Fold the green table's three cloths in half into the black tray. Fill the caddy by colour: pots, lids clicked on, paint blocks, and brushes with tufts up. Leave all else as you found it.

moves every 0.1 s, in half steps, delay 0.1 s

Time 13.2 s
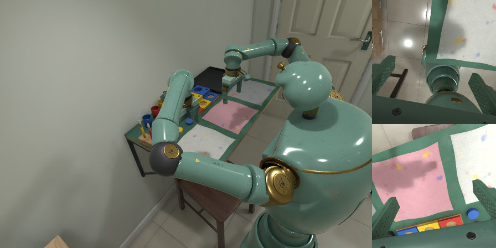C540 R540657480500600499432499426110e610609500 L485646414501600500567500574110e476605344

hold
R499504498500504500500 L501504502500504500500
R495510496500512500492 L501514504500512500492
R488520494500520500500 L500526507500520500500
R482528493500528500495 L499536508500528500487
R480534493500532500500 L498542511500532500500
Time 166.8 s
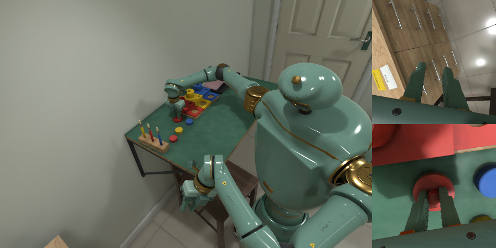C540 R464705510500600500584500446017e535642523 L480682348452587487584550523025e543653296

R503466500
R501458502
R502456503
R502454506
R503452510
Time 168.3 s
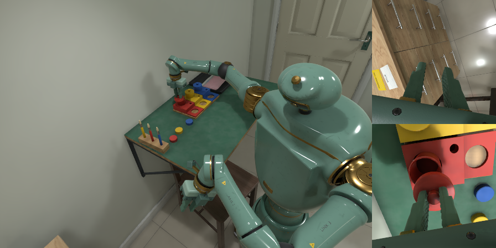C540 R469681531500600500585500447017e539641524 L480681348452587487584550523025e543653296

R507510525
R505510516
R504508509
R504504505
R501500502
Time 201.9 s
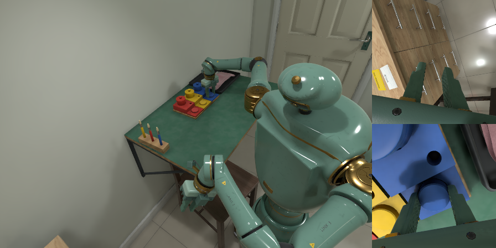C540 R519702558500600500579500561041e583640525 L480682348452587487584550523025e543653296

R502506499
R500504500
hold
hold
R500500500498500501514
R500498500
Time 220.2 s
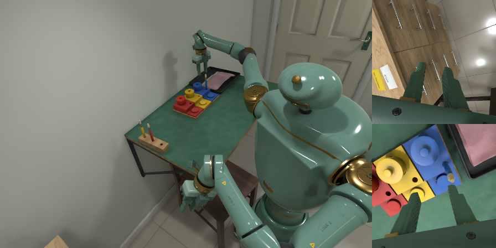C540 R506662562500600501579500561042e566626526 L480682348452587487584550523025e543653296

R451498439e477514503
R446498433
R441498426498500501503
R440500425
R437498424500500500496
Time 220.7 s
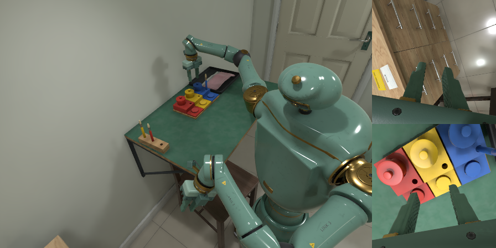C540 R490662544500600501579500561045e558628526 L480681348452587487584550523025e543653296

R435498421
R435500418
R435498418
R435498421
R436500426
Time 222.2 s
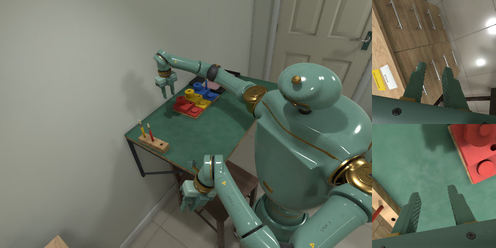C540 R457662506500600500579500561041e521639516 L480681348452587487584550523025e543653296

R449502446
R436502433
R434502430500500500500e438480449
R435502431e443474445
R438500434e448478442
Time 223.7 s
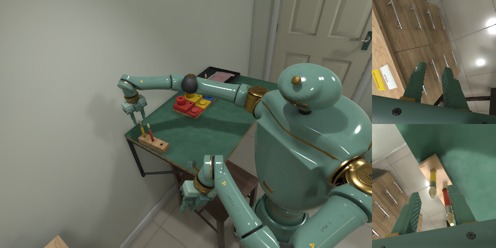C540 R420673468500600500579500561041e490630479 L480682348452587487584550523025e543654296

R500544500
R503540500
R503532500
R501524502
R500514500
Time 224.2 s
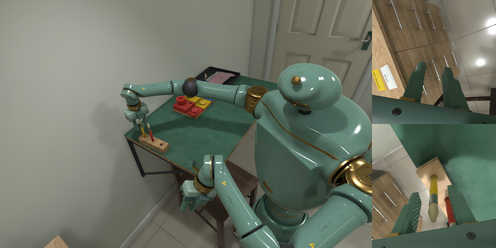C540 R420684468500600500579500561041e491637481 L480682348452587487584550523025e543654296

hold
hold
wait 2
R503502500500500500495
R503504500
R500508500
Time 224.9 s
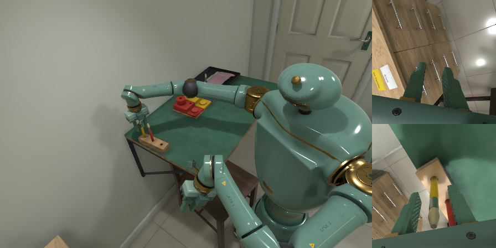C540 R420685468500600500579500561039e491638482 L480682348452587487584550523025e543654296

R500510500500500500495
R500508500
R501504502500500500495
hold
hold
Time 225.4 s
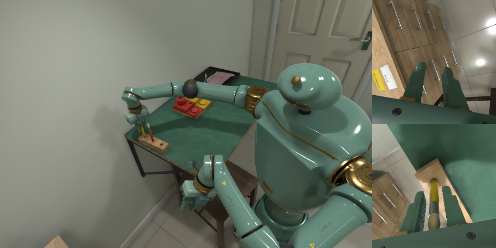C540 R420687468500600500579500561026e491639481 L480682348452587487584550523025e543654296

R502500499500500500495
hold
R501498502500500500495
R501498502
R500498500500500500495
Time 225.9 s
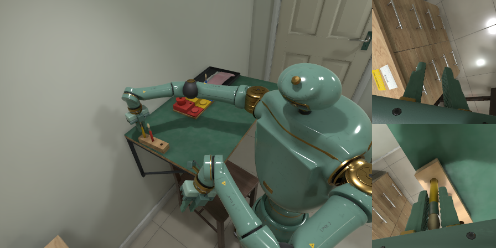C540 R420687468500600500579500561016e491639481 L480682348452587487584550523025e543654296

hold
R502500499500500500497
hold
R503500500500500500497
R501500502500500500497
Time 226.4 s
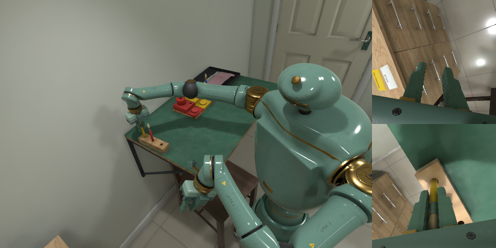C540 R420687468500600500579500561012e491639481 L480682348452587487584550523025e543654296

R501500502500500500497
R501500502500500500497
R501500502500500500497
R503498500500500500497
R502492499500500500497
R500484500500500500497
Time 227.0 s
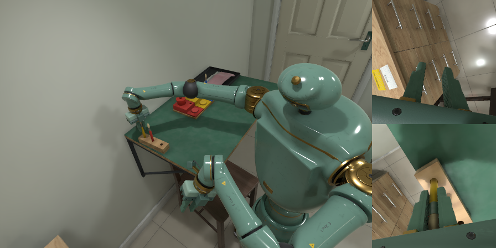C540 R420687468500600500579500561012e491639482 L480682348452587487584550523025e543654296

R500474500500500500497
R503468500502500499497
R503464500500500500497
R503464500500500500497
R509466508500500500497
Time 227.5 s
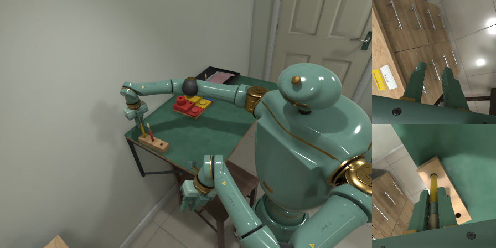C540 R420679468500600500579500561012e491634481 L480682348452587487584550523025e543654296

R518466514500500500497
R529474525500500500497
R540482533500500500497
R550488540500500500497
R560490545500500500497
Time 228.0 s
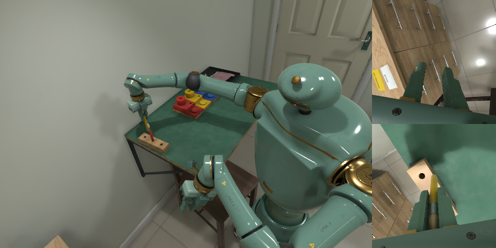C540 R429673475500600500579500561012e497633493 L480682348452587487584550523025e543654296

R567490552500500500497
R575492556500500497497
R579494561500500497497
R582496565499500498497
R582496568499500498497
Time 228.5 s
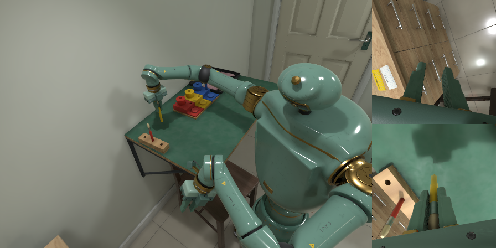C540 R446671488500600500579500561012e511635508 L480682348452587487584550523025e543654296

R581496569499500498497
R575498569500500500497
R569500568502500499497
R564500567500500497497
R562500568499500498497e565506526 Le500498500
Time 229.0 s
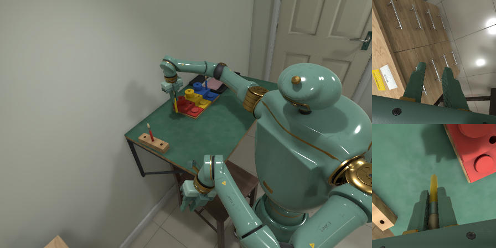C540 R468670508499600500579500561012e534641523 L480682348452587487584550523025e543654296

R562500571499500498497e571492521
R562498571502500499497e572484518
R561498570502500499497e571478514
R557500568500500500497e566472510
R554500567e565472506
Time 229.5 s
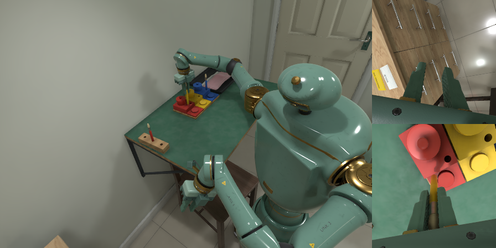C540 R484670527500600500579500561012e554637527 L480681348452587487584550523025e543653296

R552500568e552480503
R546502570e538488501
R537504572e530494500
R531506564e520496500
R526508553e513498500
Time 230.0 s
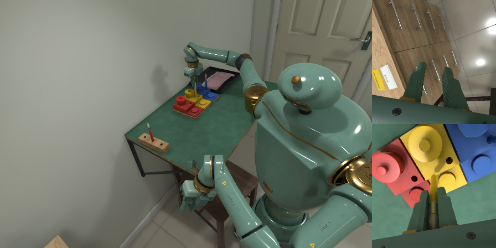C540 R496671546499600499579501561012e564634527 L480681348452587487584550523025e543653296

R519512538
R512514526
R508514514
R503510508
R501504502
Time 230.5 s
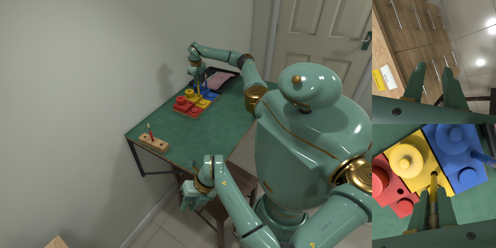C540 R499675552500600500579500561012e566634527 L480682348452587487584550523025e543653296

hold
hold
hold
R500502500
hold
R498502501500500500497
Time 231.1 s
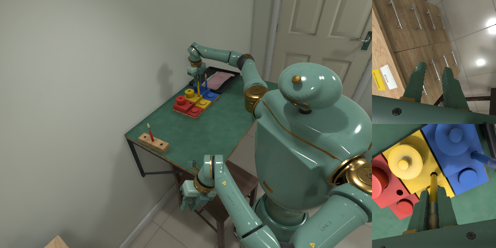C540 R499675552500600500579500561012e566635527 L480681348452587487584550523025e543653296

R501504502
R501508502500500500497
R500510500500500500497
R502512499500500500497
R502512499500500500497
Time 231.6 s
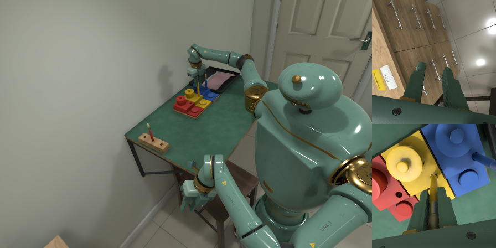C540 R499678553500600500579500561012e566636527 L480682348452587487584550523025e543653296

R500508500
R500502500500500500497
hold
hold
R502504499500500500497
R502508499500500500497
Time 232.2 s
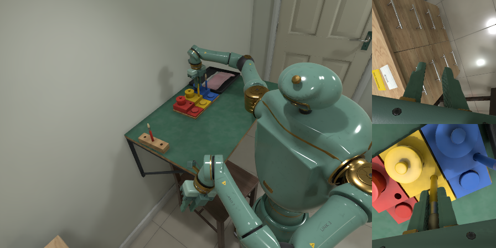C540 R499679553500600500579500561012e566636527 L480682348452587487584550523025e543653296

R500514500500500500497
R500518500
R500518500500500500497
R502516499
R502512499
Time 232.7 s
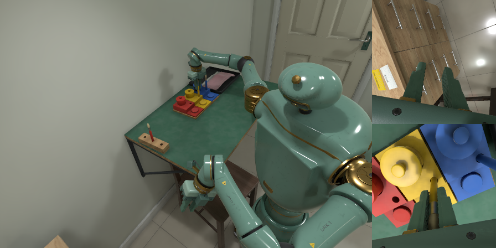C540 R499683553500600500579500561012e566638528 L480682348452587487584550523025e543653296

R501508502
hold
hold
hold
R500500500500500500510
hold
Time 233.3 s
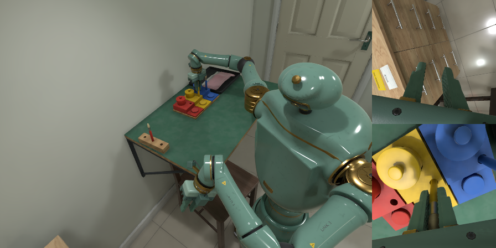C540 R499685553500600500579500561012e566639528 L480682348452587487584550523025e543653296

hold
R502498499
R502498499500500500520
hold
hold
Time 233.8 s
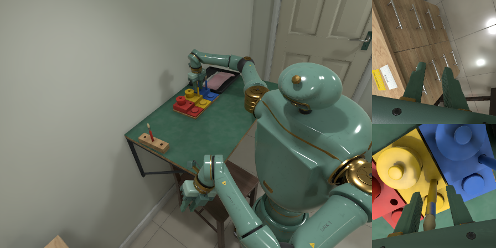C540 R499685553500600500579500561042e566639528 L480681348452587487584550523025e543653296

hold
hold
hold
hold
R500486500e502502499
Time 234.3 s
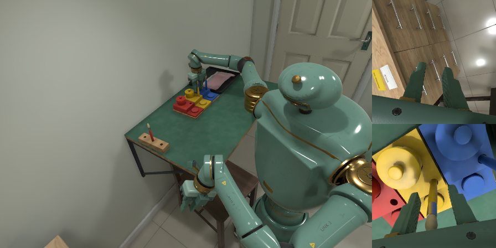C540 R499685553500600500579500561042e566639528 L480681348452587487584550523025e543653296

R500470500e499494498
R502454499e499482498
R502446499
R500444500
R500450500
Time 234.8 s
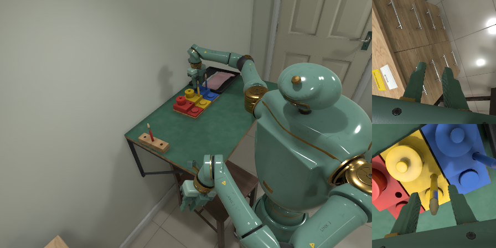C540 R499676552500600500579500561042e566635527 L480681348452587487584550523025e543653296

R499454498
R497456492
R484464479
R472476466
R462488453e470506500
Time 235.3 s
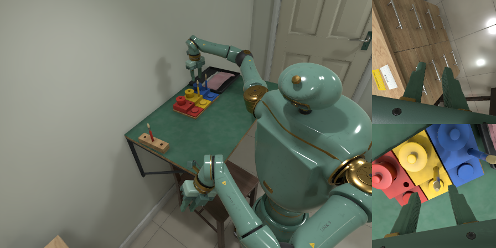C540 R497664550500600500579500561042e563628527 L480681348452587487584550523025e543653296

R458496444e467510500
R454498437e468500497
R453500428
R449500420
R446498416500500500503
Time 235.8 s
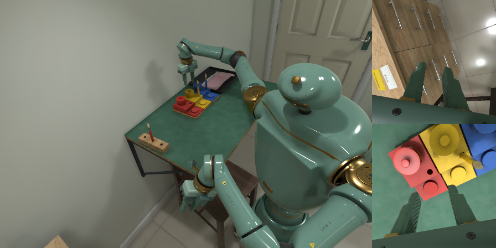C540 R484663533500600500579500561042e551629526 L480681348452587487584550523025e543653296

R443498412
R442500411498500501496e436510486
R442500411e435508481
R446500416501498502497e425522474
R459500436
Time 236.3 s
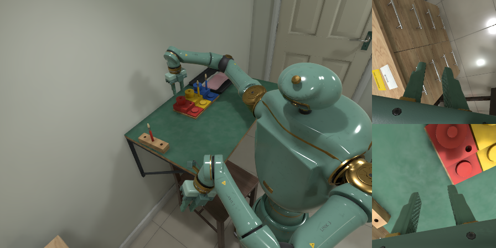C540 R468663509500600500579500561041e533633521 L480681348452587487584550523025e543653296

R472500456498500501500
R480500467
R480500467
R477498463
R465498444
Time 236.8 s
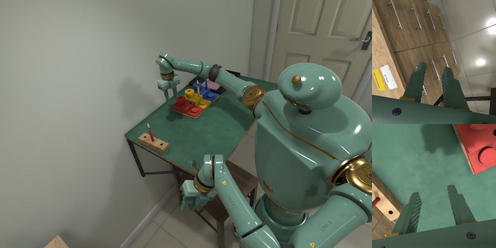C540 R460663497500600500579500561041e521641516 L480681348452587487584550523025e543653296

R456500426
R449500416
R449502416e441488449
R449502420e448484449
R450502428e453482448
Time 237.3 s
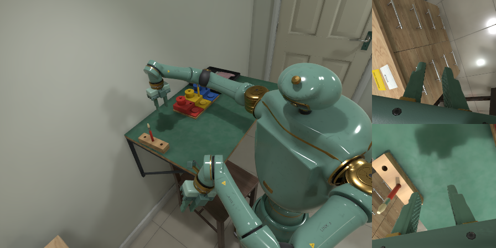C540 R447664477500600501579499561041e505638503 L480682348452587487584550523025e543653296

R450506435e457486447
R451508439e458486444
R458512452e466490453
R468518464e480498467
R481530479e487506483
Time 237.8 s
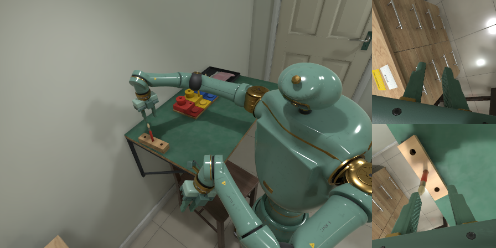C540 R434667461500600501579499561041e496635490 L480682348452587487584550523025e543654296

R492542489e495512496
R498548497e503518508
R500546500
R501542502
R500538500500500500500
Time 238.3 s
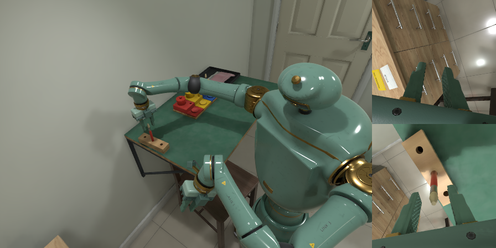C540 R432678459500600500579500561041e496640491 L480682348452587487584550523025e543653296

R500530500
R500522500
R501512502
hold
hold
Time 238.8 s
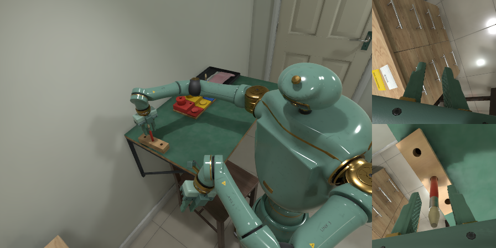C540 R432685459500600500579500561041e496642491 L480682348452587487584550523025e543653296

R502498499
R502498499500500500497
R500500500
R500504500500500500495
R502508499
R502508499500500500495
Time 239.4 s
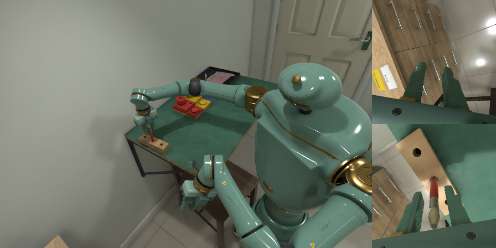C540 R432685459500600500579500561033e496643491 L480682348452587487584550523025e543653296

R501508502
R501508502500500500497
R502506499
R502504499
hold
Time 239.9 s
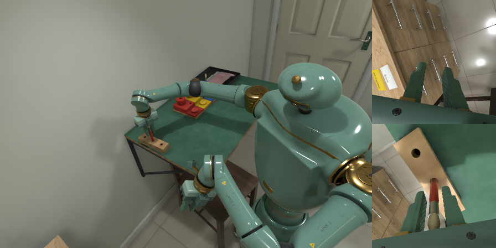C540 R432687459500600500579500561025e496644491 L480682348452587487584550523025e543653296

hold
R500498500500500500495
hold
R502498499500500500495
hold
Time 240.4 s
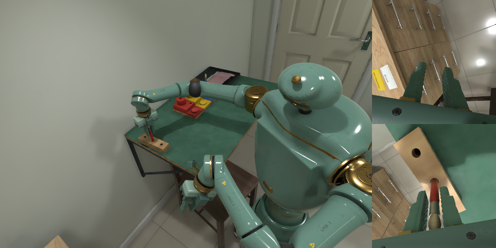C540 R432688459500600500579500561020e496644491 L480682348452587487584550523025e543653296

R501500502500500500496
hold
R501500502500500500497
hold
R500500500500500500497
R500500500500500500497
R500500500501500502497
